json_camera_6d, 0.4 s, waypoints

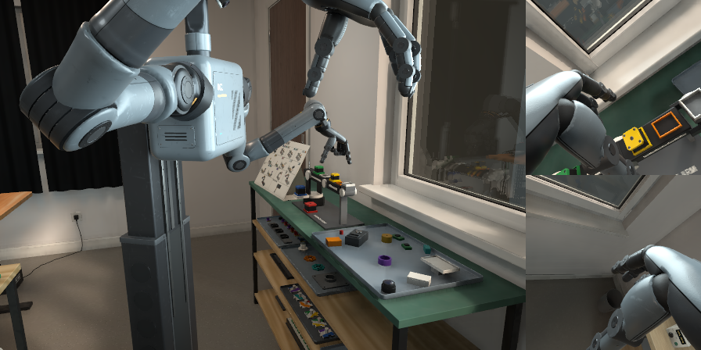R 116 -111 460, 3 98 21, 91 7 -42, 96, tips 17 -13 122, 29 106 123, 6 107 125, -18 107 121. L 292 -59 1477, -5 98 19, -96 1 -29, 69, tips 17 13 122, 29 -102 125, 6 -44 79, -13 -41 66. Base. Camera 515, -2 -98 -21
{"right": {"position": [0.116, -0.111, 0.460], "rotation": [0.424, -0.205, 0.882, 0.905, 0.066, -0.420], "gripper": 0.096, "thumb": [0.017, -0.013, 0.122], "index": [0.029, 0.106, 0.123], "middle": [0.006, 0.107, 0.125], "ring": [-0.018, 0.107, 0.121]}, "left": {"position": [0.292, -0.059, 1.477], "rotation": [0.285, 0.193, -0.939, -0.957, 0.006, -0.289], "gripper": 0.069, "thumb": [0.017, 0.013, 0.122], "index": [0.029, -0.102, 0.125], "middle": [0.006, -0.044, 0.079], "ring": [-0.013, -0.041, 0.066]}, "base": [0.000, 0.000, 0.000]}

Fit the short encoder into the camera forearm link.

{"right": {"position": [0.116, -0.111, 0.460], "rotation": [0.424, -0.205, 0.882, 0.905, 0.067, -0.420], "gripper": 0.096, "thumb": [0.017, -0.013, 0.122], "index": [0.029, 0.106, 0.124], "middle": [0.006, 0.107, 0.125], "ring": [-0.018, 0.107, 0.121]}, "left": {"position": [0.295, -0.059, 1.472], "rotation": [0.285, 0.193, -0.939, -0.957, 0.006, -0.289], "gripper": 0.055, "thumb": [0.017, -0.002, 0.123], "index": [0.028, -0.095, 0.125], "middle": [0.006, -0.043, 0.075], "ring": [-0.013, -0.041, 0.066]}, "base": [0.000, 0.000, 0.000]}
